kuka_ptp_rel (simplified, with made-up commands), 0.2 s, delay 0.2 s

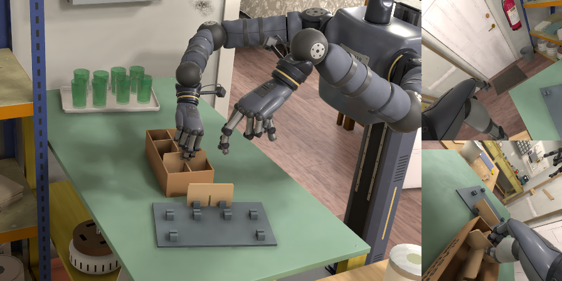R joints 77 35 -84 87 90 -46 -36, 608 -58 892, 25 2 -97, 19 98 7, 0, tips 15 40 125, 24 54 125, 5 53 126, -10 43 56, -22 42 51. L joints 96 37 -58 56 64 -86 13, 706 344 1155, 0 0 -100, -100 0 0, 96, tips 15 12 123, 23 -106 124, 6 -106 125, -10 -40 67, -22 -39 60. Torso joints 650. Base. Camera 1432 1296 1771, -49 -74 -46, -85 51 9

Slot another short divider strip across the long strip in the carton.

R: PTP_REL {A1 0.04, A2 0.09, A3 -0.03, A4 0.22, A5 -0.12, A6 0.02, A7 0.18}
R: GRIP(7.5)
R: SET_thumb({thumb_x -0.2, thumb_y -3.2, thumb_z 0.3})
R: SET_index({index_x 0.1, index_y 3.4, index_z 0.3})
R: SET_middle({middle_x 0.0, middle_y 3.2, middle_z 0.3})
L: PTP_REL {A1 -0.02, A2 0.16, A3 0.04, A4 0.31, A5 0.03, A6 -0.09, A7 0.13}
